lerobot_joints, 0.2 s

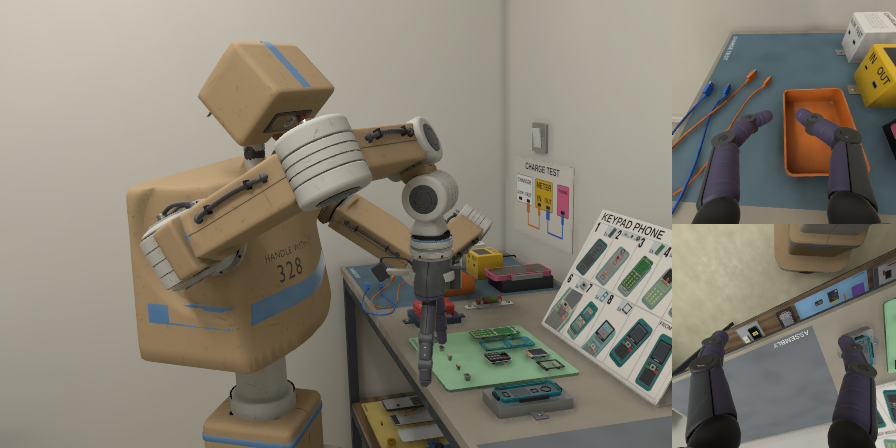R joints 121 22 -100 106 -84 26 83, 369 -178 187, 0 0 -100, 0 100 0, 126, tips 0 -74 146, 0 74 147. L joints 56 -6 65 92 69 5 48, 227 676 73, -44 72 -54, 85 52 0, 26, tips 0 22 146, 0 -21 147. Torso joints 448. Base. Camera 525 -1085 581, -30 93 -21, 95 30 -5
{"right_j1.pos": 121.3, "right_j2.pos": 22.4, "right_j3.pos": -100.1, "right_j4.pos": 106.1, "right_j5.pos": -83.9, "right_j6.pos": 26.1, "right_j7.pos": 82.7, "right_grip.pos": 100, "right_thumb_x.pos": 0.0, "right_thumb_y.pos": -74.4, "right_thumb_z.pos": 146.1, "right_index_x.pos": 0.0, "right_index_y.pos": 73.7, "right_index_z.pos": 146.7, "left_j1.pos": 56.1, "left_j2.pos": -5.5, "left_j3.pos": 65.0, "left_j4.pos": 92.1, "left_j5.pos": 69.0, "left_j6.pos": 5.0, "left_j7.pos": 48.3, "left_grip.pos": 21, "left_thumb_x.pos": 0.0, "left_thumb_y.pos": 21.6, "left_thumb_z.pos": 146.1, "left_index_x.pos": 0.0, "left_index_y.pos": -21.1, "left_index_z.pos": 146.5, "t1.pos": 448.3, "forward.pos": 0.0, "left.pos": 0.0, "turn_left.pos": 0.0}

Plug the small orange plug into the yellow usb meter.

{"right_j1.pos": 121.3, "right_j2.pos": 22.4, "right_j3.pos": -100.1, "right_j4.pos": 106.1, "right_j5.pos": -83.9, "right_j6.pos": 26.1, "right_j7.pos": 82.7, "right_grip.pos": 100, "right_thumb_x.pos": 0.0, "right_thumb_y.pos": -74.4, "right_thumb_z.pos": 146.1, "right_index_x.pos": 0.0, "right_index_y.pos": 73.6, "right_index_z.pos": 146.8, "left_j1.pos": 56.1, "left_j2.pos": -5.3, "left_j3.pos": 65.1, "left_j4.pos": 91.7, "left_j5.pos": 68.9, "left_j6.pos": 5.0, "left_j7.pos": 48.6, "left_grip.pos": 21, "left_thumb_x.pos": 0.0, "left_thumb_y.pos": 21.5, "left_thumb_z.pos": 146.1, "left_index_x.pos": 0.0, "left_index_y.pos": -21.2, "left_index_z.pos": 146.5, "t1.pos": 448.3, "forward.pos": 0.0, "left.pos": 0.0, "turn_left.pos": 0.0}
